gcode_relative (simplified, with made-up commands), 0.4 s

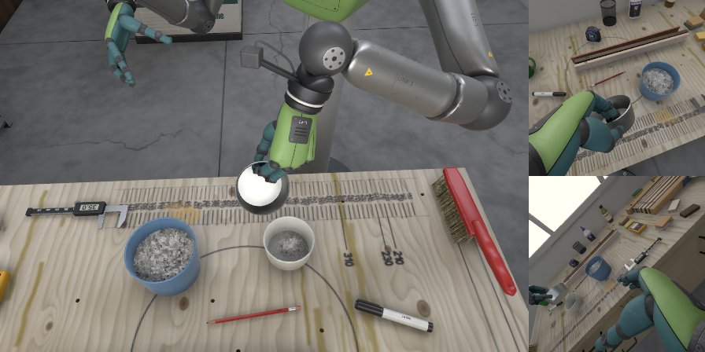R 528 -114 222, -9 92 -38, 96 -1 -27, 96, tips 15 -12 123, 21 106 124, 4 106 125, -13 107 122, -28 104 102. L 568 239 196, 6 -55 -83, -67 -64 38, 0, tips 16 -45 121, 21 -58 124, 7 -55 123, -10 -43 56, -22 -42 51. Camera 852 516 696, -43 -40 -81, -66 75 -3

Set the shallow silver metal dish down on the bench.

T2 G91 G1 X-0.1 Y-29.0 Z-26.8 A11.4 B-10.1 C-7.5 S0.0
